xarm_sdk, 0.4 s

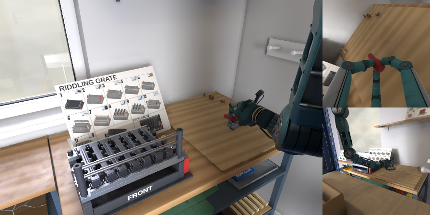R 509 -103 100, 78 4 -62, -57 -34 -74, 24, tips 0 -15 150, 20 12 153, -19 11 153. Base. Camera -205 324 562, 87 -15 -46, -18 -98 -1
arm.set_servo_cartesian([508.7, -103.2, 99.7, -129.9, -14.4, -75.5])
arm.set_gripper_position(136)
arm.move_thumb(0.0, -15.3, 150.1)
arm.move_index(20.2, 11.7, 152.6)
arm.move_middle(-18.7, 10.8, 152.5)
base.move(0.0, 0.0, 0.0)

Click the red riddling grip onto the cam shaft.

arm.set_servo_cartesian([530.9, -94.7, 124.1, -132.7, -36.2, -63.6])
arm.set_gripper_position(51)
arm.move_thumb(0.0, -6.0, 145.0)
arm.move_index(-3.8, -0.3, 138.6)
arm.move_middle(4.3, -0.2, 139.5)
